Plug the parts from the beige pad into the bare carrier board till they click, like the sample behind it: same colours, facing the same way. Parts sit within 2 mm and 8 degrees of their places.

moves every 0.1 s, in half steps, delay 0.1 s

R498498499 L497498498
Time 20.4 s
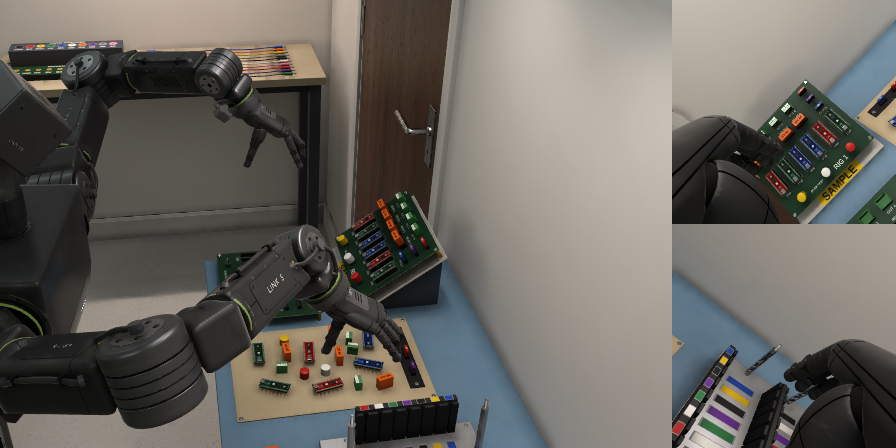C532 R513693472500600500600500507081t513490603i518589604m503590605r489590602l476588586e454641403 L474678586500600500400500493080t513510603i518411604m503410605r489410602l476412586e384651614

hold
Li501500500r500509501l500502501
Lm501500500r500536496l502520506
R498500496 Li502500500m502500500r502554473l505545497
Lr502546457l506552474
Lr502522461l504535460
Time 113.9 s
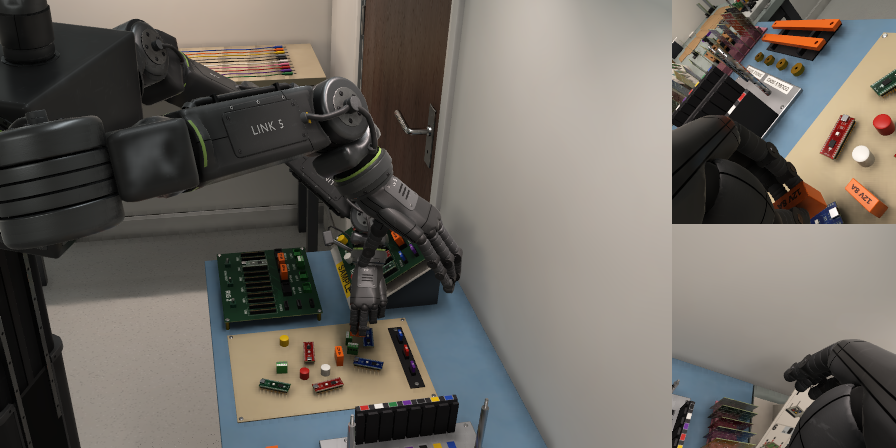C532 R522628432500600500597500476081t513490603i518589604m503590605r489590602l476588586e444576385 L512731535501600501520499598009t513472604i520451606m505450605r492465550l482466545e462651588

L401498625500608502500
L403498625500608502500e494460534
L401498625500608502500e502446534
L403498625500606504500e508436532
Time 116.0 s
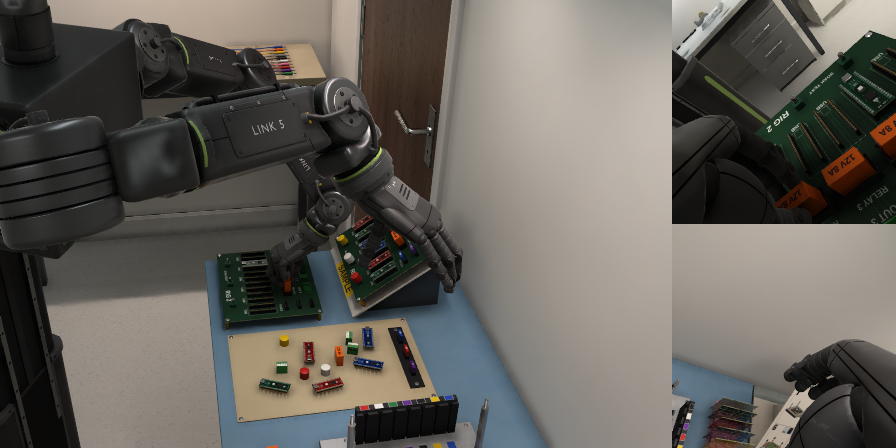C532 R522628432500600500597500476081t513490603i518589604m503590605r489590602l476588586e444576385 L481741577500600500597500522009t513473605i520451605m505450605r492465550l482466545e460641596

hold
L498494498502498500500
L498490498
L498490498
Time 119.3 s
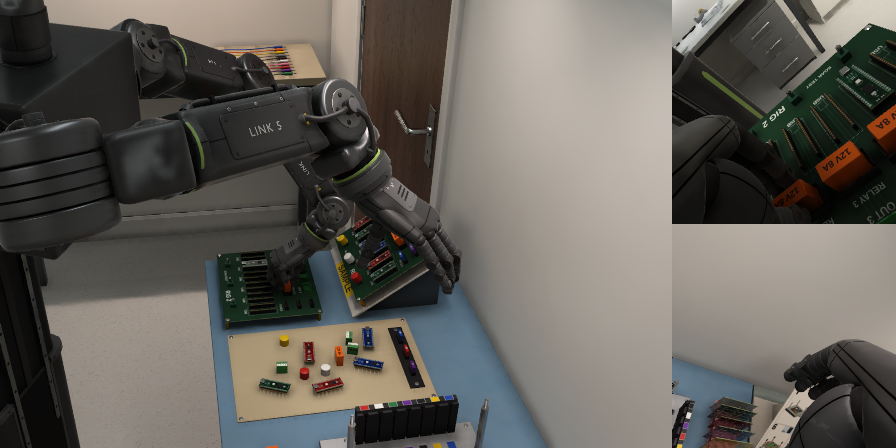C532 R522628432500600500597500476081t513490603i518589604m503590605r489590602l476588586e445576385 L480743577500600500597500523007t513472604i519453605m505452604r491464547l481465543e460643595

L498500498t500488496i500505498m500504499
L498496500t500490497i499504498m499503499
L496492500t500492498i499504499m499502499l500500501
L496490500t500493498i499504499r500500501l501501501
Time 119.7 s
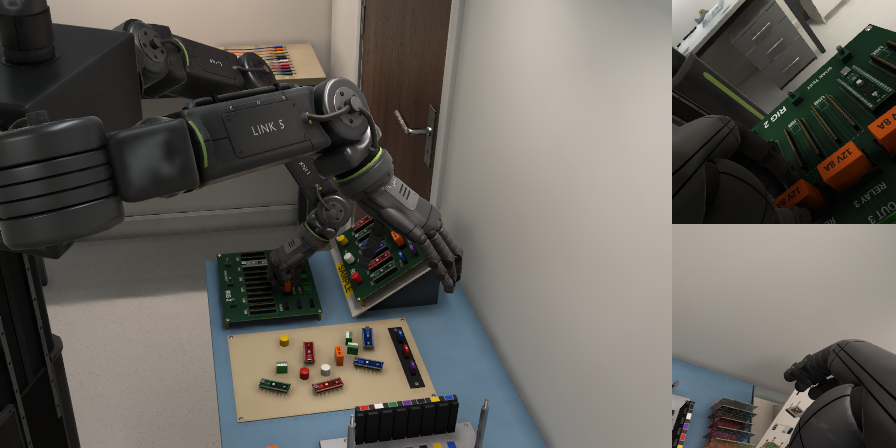C532 R522628432500600500597500476081t513490603i518589604m503590605r489590602l476588586e444576385 L481742577500600500597500523009t513473605i520452605m505451605r491464547l481465542e460642596

Lt500494498i499503499m500502499r500500502l501501502
L498494498r500501502l501501502
Lt500494499r500501502
Lr500501502l500500502
Lt500495499
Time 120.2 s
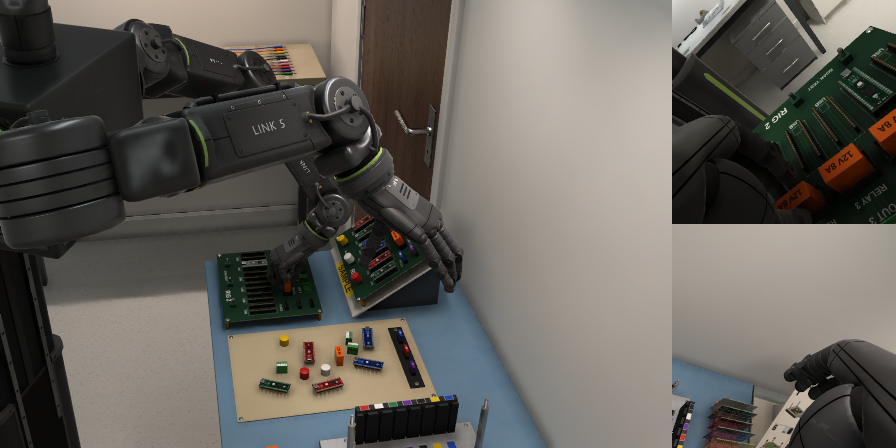C532 R522628432500600500597500476081t513490603i518589604m503590605r489590602l476588586e444576385 L480742577500600500597500523009t513473605i520451605m505451605r491465549l482466545e460642596

L498486494t500497499i500501500m500501500
L497468486500498500500t500500499i500499500m499500500r500500499l500500499
L498458464500484500500t500501500m500499500
L498458432500462500500t500502500i500498500m500498500
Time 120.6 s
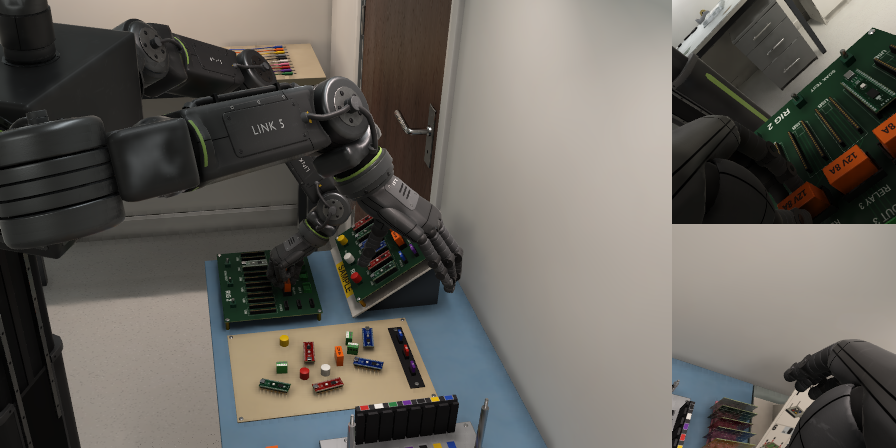C532 R522628432500600500597500476081t513490603i518589604m503590605r489590602l476588586e444576385 L481739576500600500597500524011t513474605i520451605m505450605r491465550l482466545e459639597

L499470402500438500500t500503500i500495500m501496500r500500501l501500500
L499482380500422500500t500508500i500490500m500490500l501501502
L499492368500414500500i500490500m500491500
L499496364498408500500r500500502l500501503
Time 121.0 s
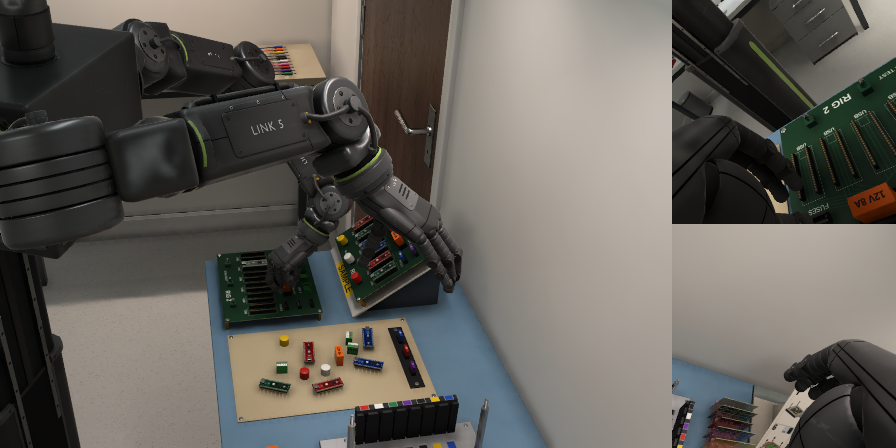C532 R522628432500600500597500476081t513490603i518589604m503590605r489590602l476588586e444576385 L481735560500600501584499554022t513479605i520444605m505444605r492466551l482466546e458639598

L500500362498406500500l500501502
L500502362498406500500r500500502l500501502
L499510368498406500500r500500502l500500501
L501518380498406500500l500500501
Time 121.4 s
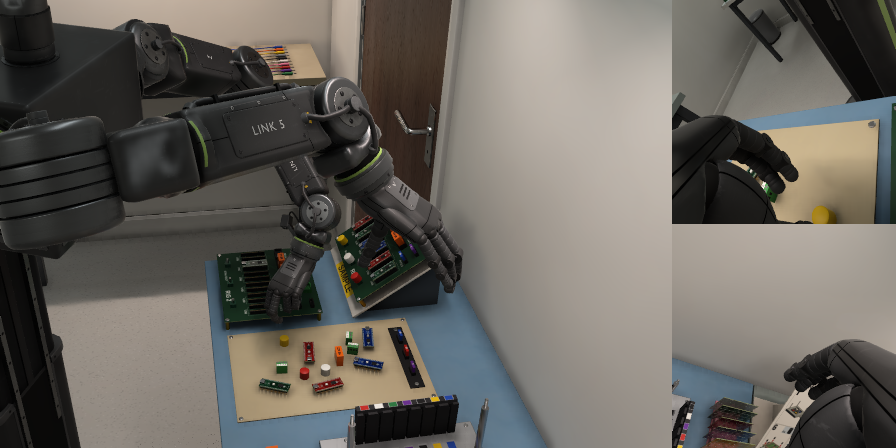C532 R522628432500600500597500476081t513490603i518589604m503590605r489590602l476588586e444576385 L481735539500600502548498588030t513482605i520439605m505440605r492466553l482468548e458642597

L499526402496412498500r500500502l500500501
L498532430496422498500
L496528456496442498500e501520486
L495518476496464498500
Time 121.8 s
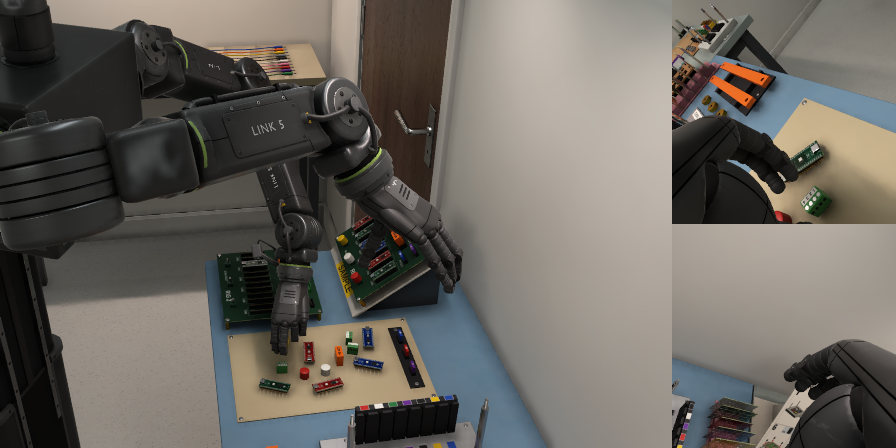C532 R522628432500600500597500476081t513490603i518589604m503590605r489590602l476588586e444576385 L482739525500600502507498600030t513482605i520439605m505440605r492466555l482468549e458645595

hold
hold
hold
L498500498500500500500
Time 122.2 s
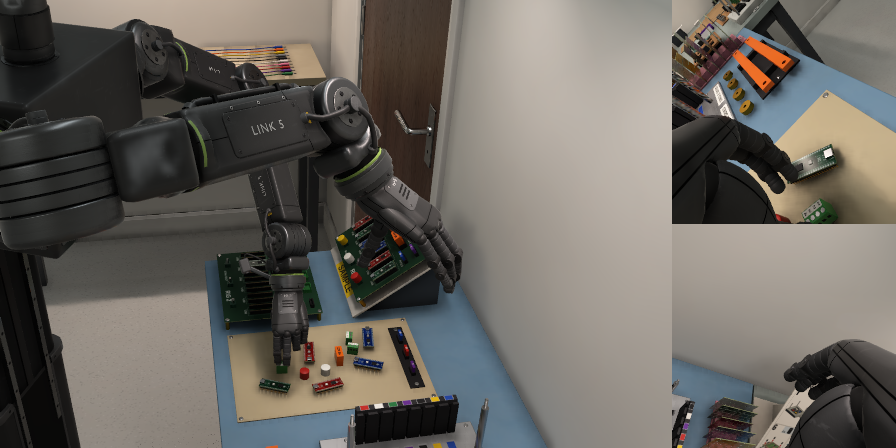C532 R522628432500600500597500476081t513490603i518589604m503590605r489590602l476588586e444576385 L481741523500600500491500600030t513482605i520439605m505440605r492466555l482468550e458647594

hold
hold
L500514500500502500500t500496500i500503500m500503500
L500530502t500494500i500505500m500505500
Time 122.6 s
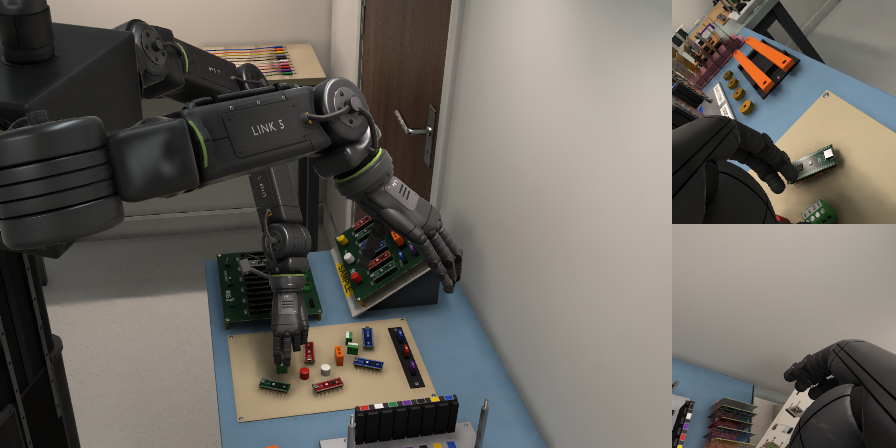C532 R522628432500600500597500476081t513490603i518589604m503590605r489590602l476588586e444576385 L481742522500600500491500600030t513482605i520439605m505440605r492466555l482468550e458647594

L500538502i500505500
L498536502t499495500i500505500m500505500
L498526500t499495500i500505500m500505500
L498516500t500495500i500505500m500505500
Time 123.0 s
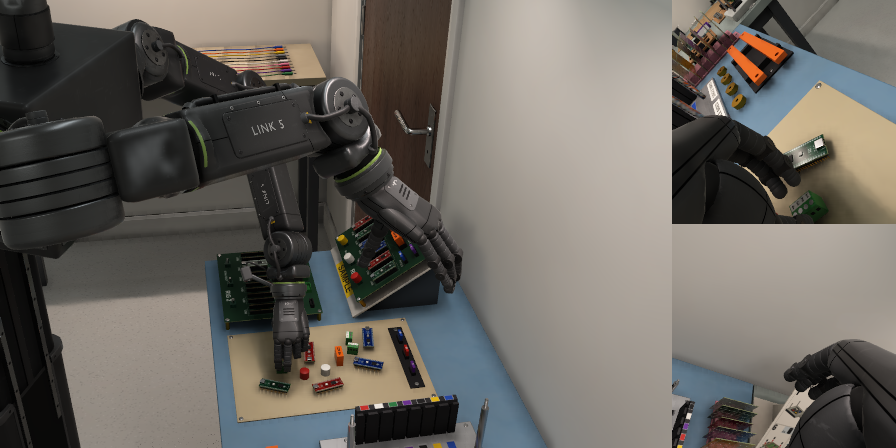C532 R522628432500600500597500476081t513490603i518589604m503590605r489590602l476588586e444576385 L482747523500600500492500600018t513476605i520445605m505445605r492466555l482468550e458650591

Lt500495500i500505500m500505500
Lt500495500i500505500m500505500
Lt500499500i500506500m500505500
Lt500496498i500502499m500501499
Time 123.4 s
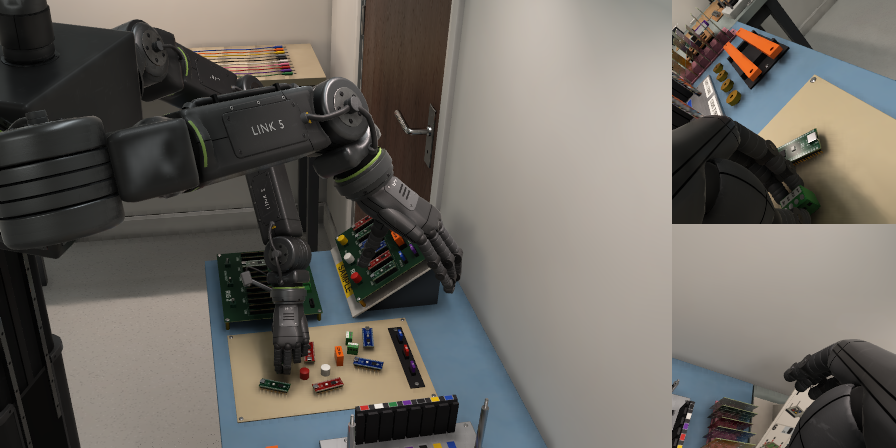C532 R522628432500600500597500476081t513490603i518589604m503590605r489590602l476588586e444576385 L482749523500600500492500600010t513472605i520450606m505450606r492466555l482468550e458651591

Lt501492497i499503498m500502498r500500499l501499499
Lt501491497i499501498r500500498l501499498
Lt501491498i499503499m500503499
L498496500m500504499r500500498l500500498
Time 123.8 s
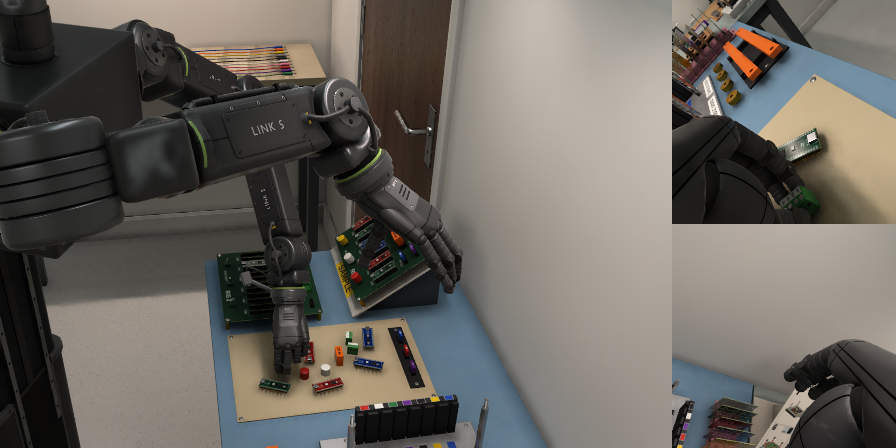C532 R522628432500600500597500476081t513490603i518589604m503590605r489590602l476588586e444576385 L482749523500600500492500600009t513472604i520450605m505450605r492466554l482467548e458651591

L498480500
L498458500502502500500t500493498i499505499r500500498l500500498
L499432512512514501500
L502418530526530499500
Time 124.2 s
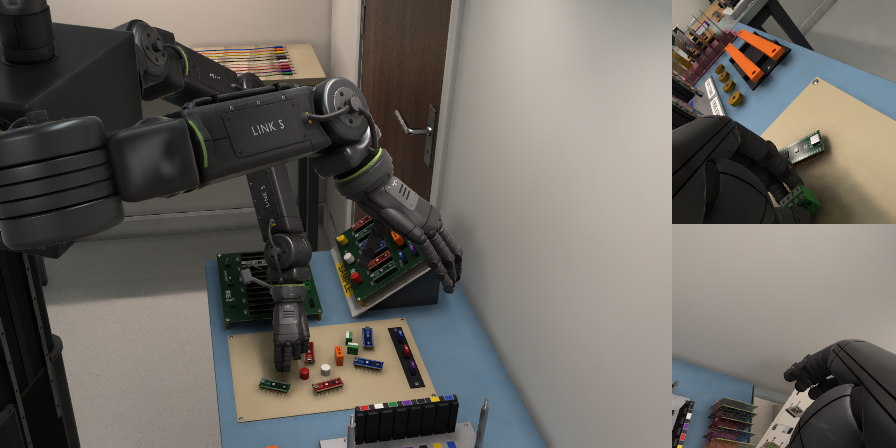C532 R522628432500600500597500476081t513490603i518589604m503590605r489590602l476588586e444576385 L482745523500600501493499600009t513471605i520450606m506450606r492466552l482467546e459648593

L508422565534556496500r500499498l500499499
L513438597534580494500
L515458621528598494500
L517476631518606495500
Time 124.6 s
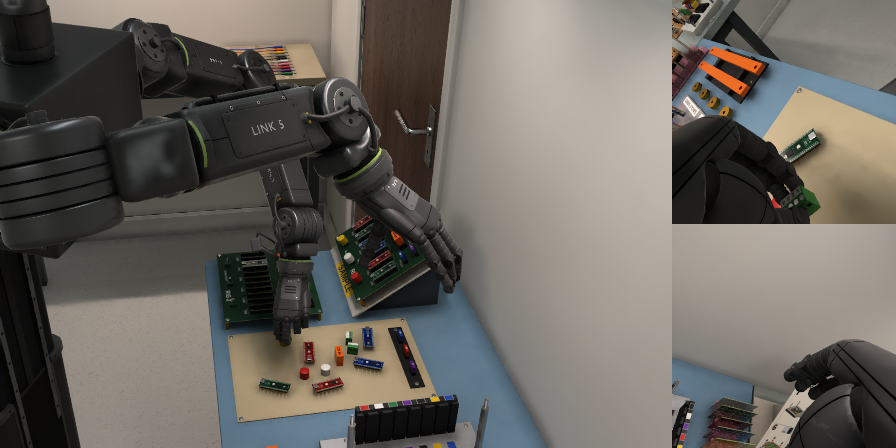C532 R522628432500600500597500476081t513490603i518589604m503590605r489590602l476588586e444576385 L483735532504599515517484597009t512472605i520451606m506450605r492465550l482466545e460640597

L518488639508608498500
L520494641500608504500
L520498643493610514500
L522502639487606521500
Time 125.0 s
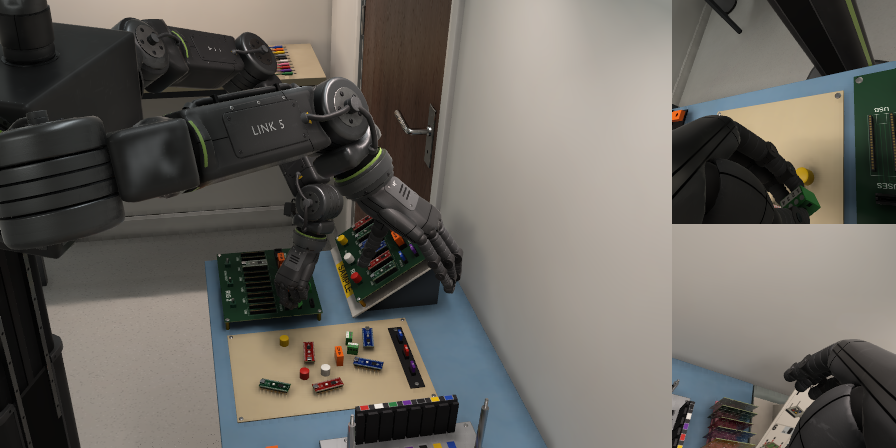C532 R522628432500600500597500476081t513490603i518589604m503590605r489590602l476588586e444576385 L487732556517597515572477565009t512472605i520451606m506450605r492465549l482466545e460633600

L521514627484590531500
L518528605486570537500e547538450
L512540569490544530500e549542445
L508544536
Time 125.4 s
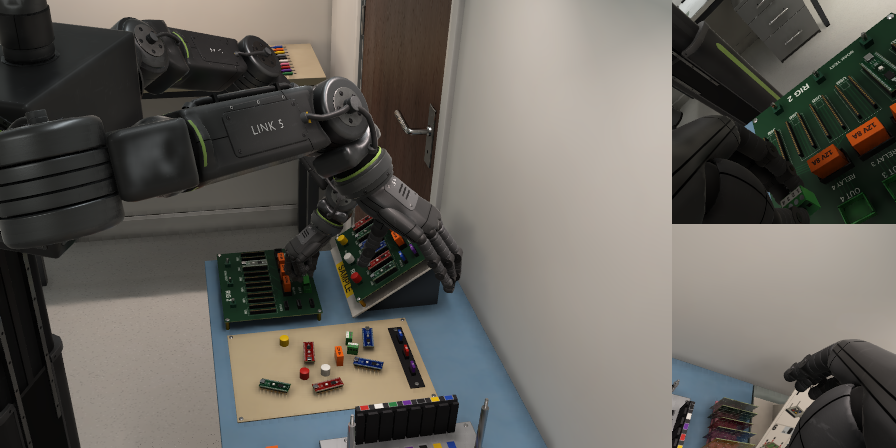C532 R522628432500600500597500476081t513490603i518589604m503590605r489590602l476588586e444576385 L490735576505600502597495525009t512472605i520451606m506450605r492465549l482466545e465638594

L503532512
L498518502
hold
Lt502492498i500504499
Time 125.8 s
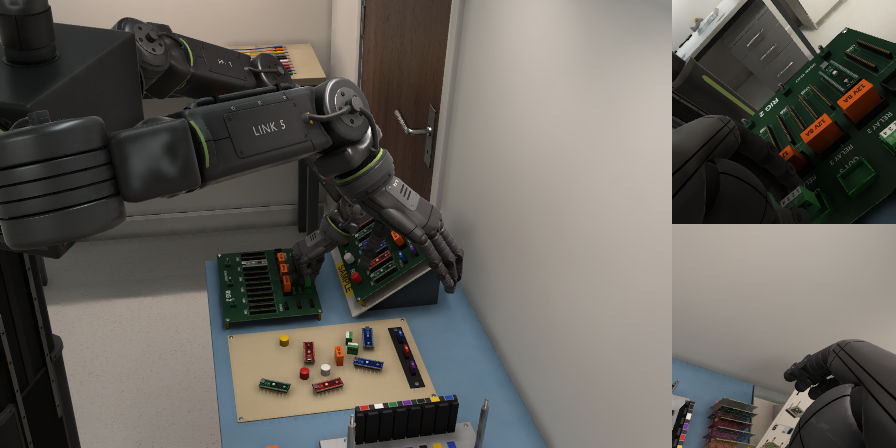C532 R522628432500600500597500476081t513490603i518589604m503590605r489590602l476588586e444576385 L491740579500600500598500519009t512472605i520451606m506450605r492465549l482466545e467641591

L498500500
hold
hold
L500500498
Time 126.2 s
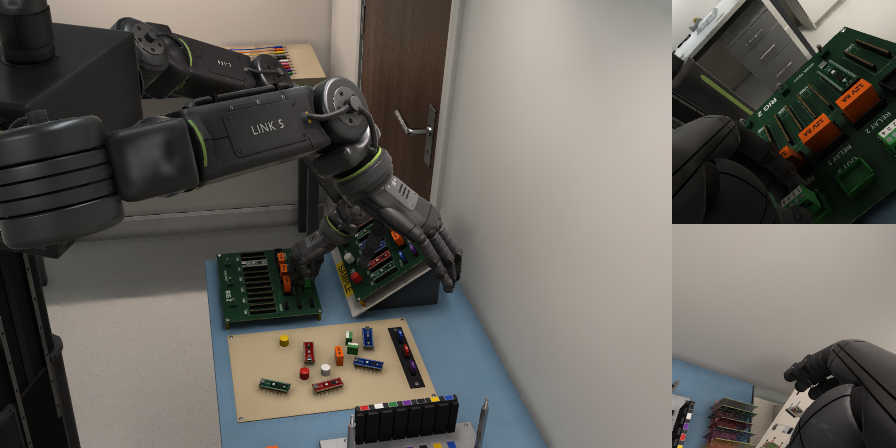C532 R522628432500600500597500476081t513490603i518589604m503590605r489590602l476588586e444576385 L491740579500600500598500519009t513472605i520450606m506450605r492465549l482466545e467641591

L500502498
L500506498
L498508498
L498506498
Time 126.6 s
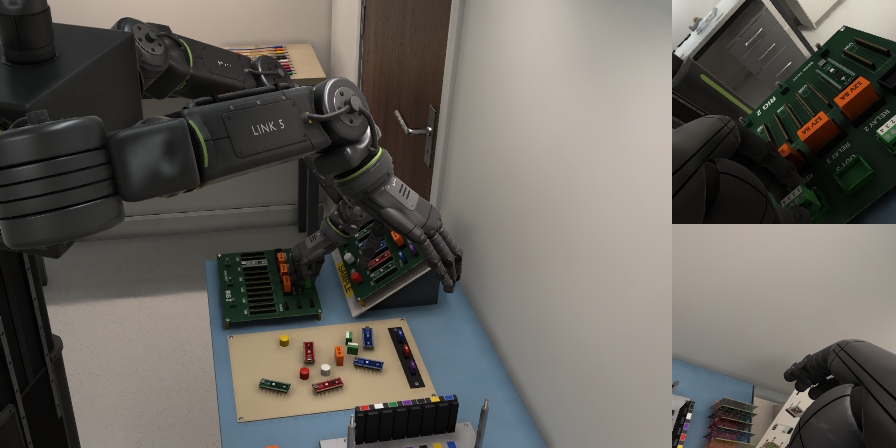C532 R522628432500600500597500476081t513490603i518589604m503590605r489590602l476588586e444576385 L491741579500600500598500519009t513472605i520450606m506450605r492465549l482466545e468642590

hold
hold
hold
L498504500t501487496i498507497m499507497
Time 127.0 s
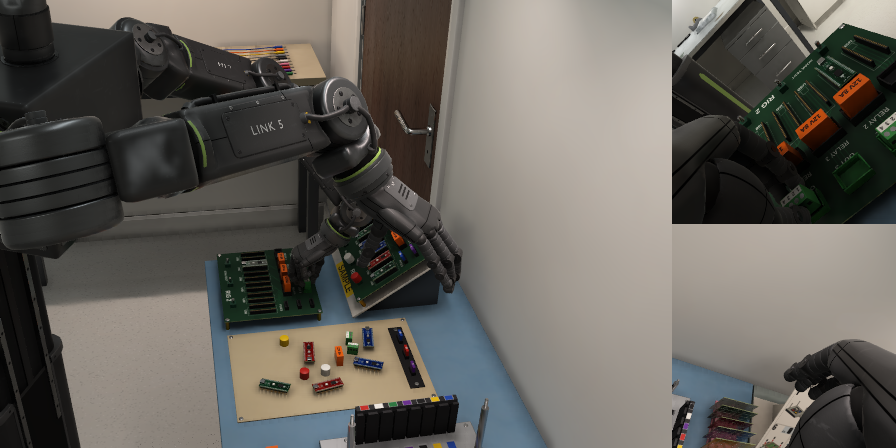C532 R522628432500600500597500476081t513490603i518589604m503590605r489590602l476588586e444576385 L491742579500600500598500519008t513471605i520450606m506450605r492465549l482466545e468642590

L498506500t502478491i498512495m499511494
L498510500t503473488i497514494m499514493r500500499l500500499
L500514500r500499498l500499498
L500518500m499513494
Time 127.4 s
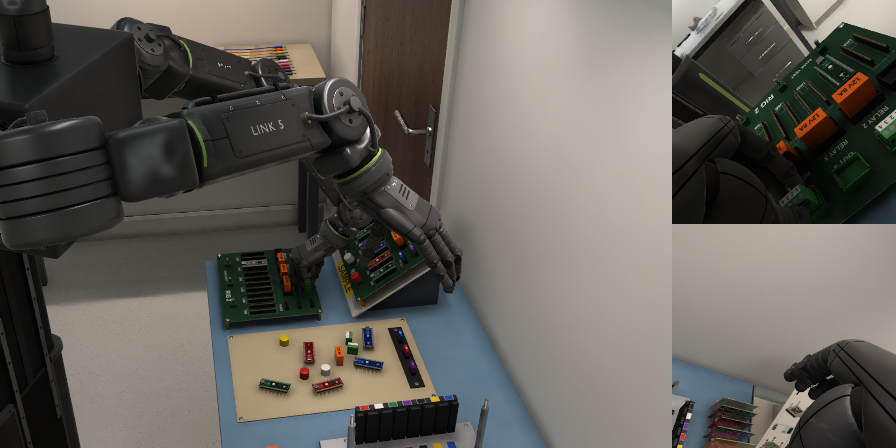C532 R522628432500600500597500476081t513490603i518589604m503590605r489590602l476588586e444576385 L491742579500600500598500519007t513471604i520451605m506451605r492465549l482466545e468643589

L498522500
L498526500
L498528502
hold
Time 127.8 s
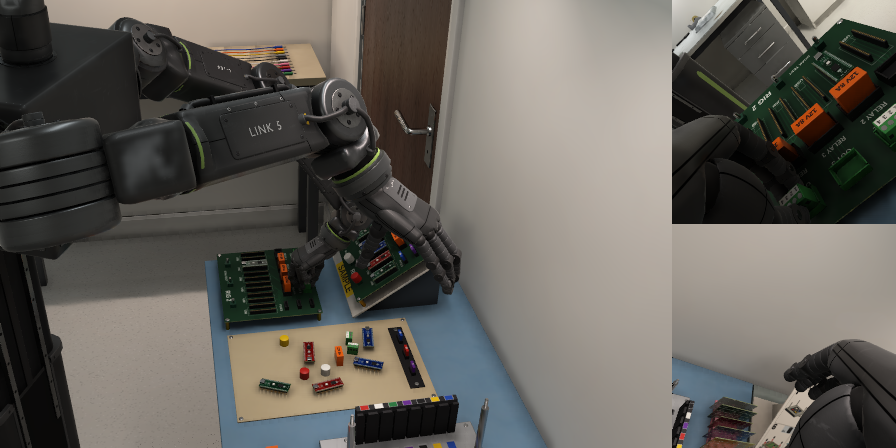C532 R522628431500600500597500476081t513490603i518589604m503590605r489590602l476588586e445576385 L491744579500600500598500519006t514471605i519451605m507452604r492464548l482465543e468645588

L500522500
hold
hold
hold
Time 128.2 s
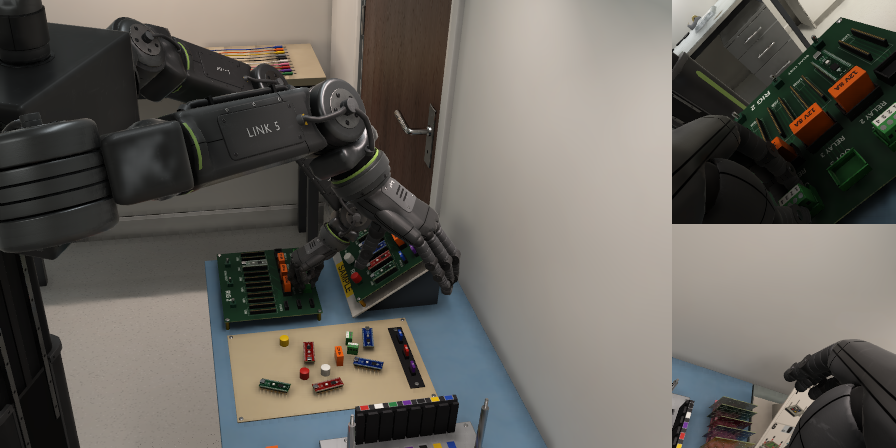C532 R521628431500600500597500476081t513490603i518589604m503590605r489590602l476588586e445576385 L491744579500600500598500519006t514471605i519452605m506452603r492464548l482465543e468645587

L500512500t501478492i499510497m498508498r500500499
L500502500t501483494i499507498m498506499
L500500500t500486495i499506498m499504499
L500500500t500489496i499505498m500504499
